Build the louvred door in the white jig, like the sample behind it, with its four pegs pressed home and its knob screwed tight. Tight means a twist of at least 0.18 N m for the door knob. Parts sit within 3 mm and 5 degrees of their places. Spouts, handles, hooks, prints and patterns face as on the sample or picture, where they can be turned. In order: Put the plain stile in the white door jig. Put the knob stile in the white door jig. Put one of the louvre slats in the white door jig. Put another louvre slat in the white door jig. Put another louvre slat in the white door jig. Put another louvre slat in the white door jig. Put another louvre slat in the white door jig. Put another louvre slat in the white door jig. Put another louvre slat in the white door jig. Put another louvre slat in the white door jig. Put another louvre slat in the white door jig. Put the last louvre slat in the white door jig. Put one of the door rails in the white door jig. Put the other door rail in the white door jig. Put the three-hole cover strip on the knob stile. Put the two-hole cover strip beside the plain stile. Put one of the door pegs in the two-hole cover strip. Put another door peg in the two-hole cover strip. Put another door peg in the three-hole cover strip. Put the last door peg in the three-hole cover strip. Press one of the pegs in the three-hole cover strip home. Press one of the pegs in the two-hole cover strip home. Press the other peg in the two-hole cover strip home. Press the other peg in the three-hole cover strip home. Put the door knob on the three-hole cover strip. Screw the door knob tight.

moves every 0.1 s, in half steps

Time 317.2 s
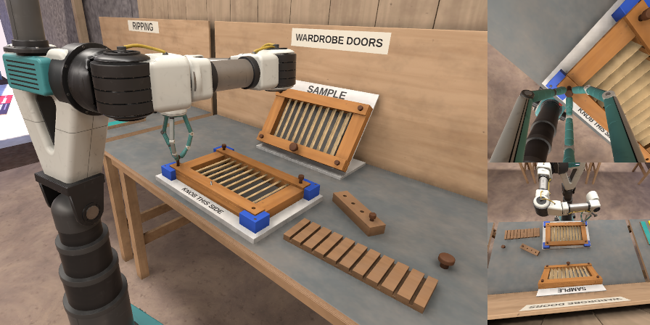C525 R437616504499600500584501446013t500488701i511508700m489508701e513536457

R496522499
R498518498
hold
hold
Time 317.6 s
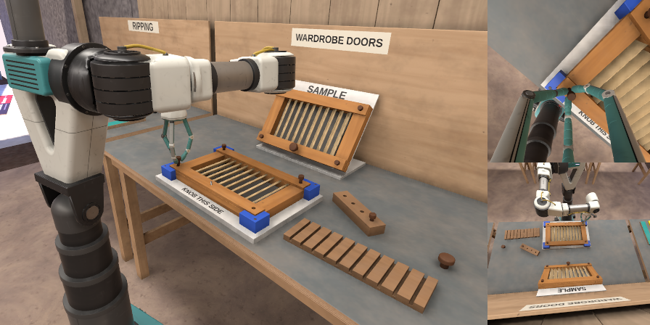C525 R437619504499600500584501446005t500495698i510504700m490504700e513538457

Rt500501500
hold
hold
R498484500t500502500
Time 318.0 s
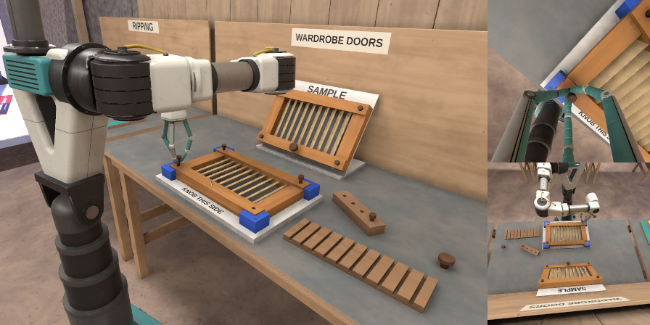C525 R437620504499600500584501446004t500495699i510504700m490504700e513538457

R498472500t500503500
R498460500t500504500
R498456498
R496456499t500499500
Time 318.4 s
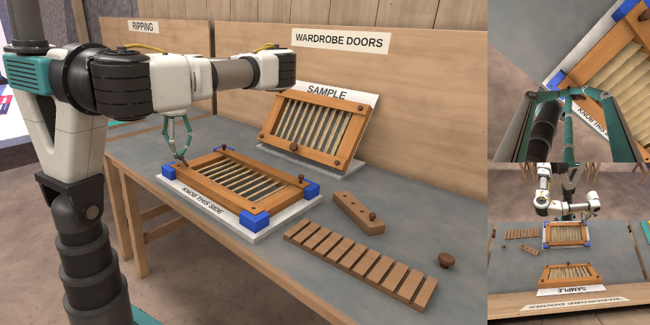C525 R437615504499600500584501446000t500497699i508504699m492504699e513535457

R496460499t500499499
R498472500
R498484500
hold
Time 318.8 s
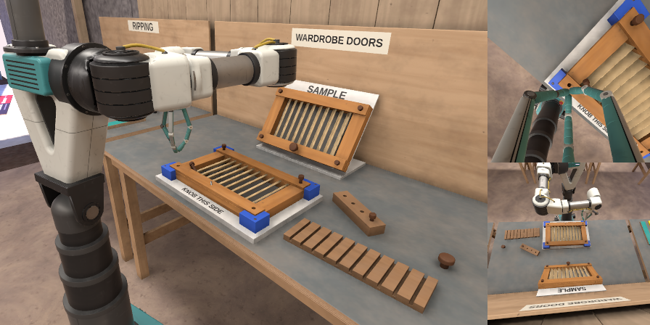C525 R437610504499600500584501446001t500495699i507503699m493503699e513533457

hold
hold
hold
R504498501495490503500t500492501i503503501m497503501
